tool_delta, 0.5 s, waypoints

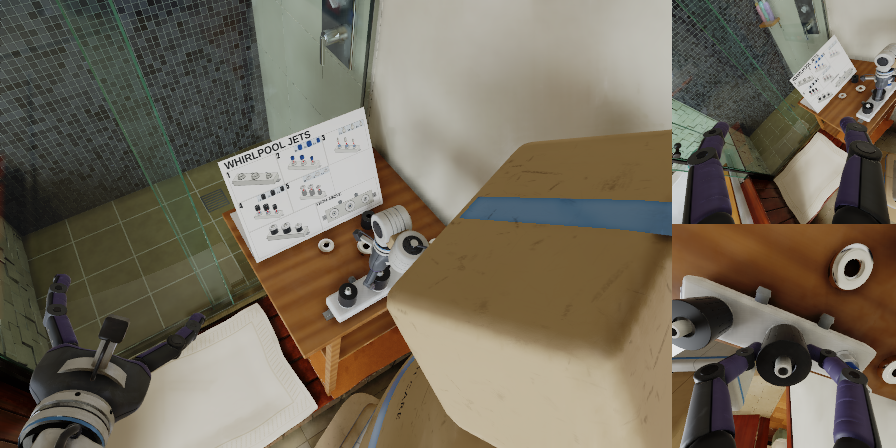R 139 969 508, 0 100 0, 62 0 78, 46, tips 0 -32 146, 0 31 146. L -217 453 197, -12 49 87, 90 42 -12, 126, tips 0 75 146, 0 -74 147. Base. Camera 1036, 2 82 57, 100 -3 0

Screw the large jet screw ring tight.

R501500500500501626485t500519495i500473492 L500500500500500500500 B500500500
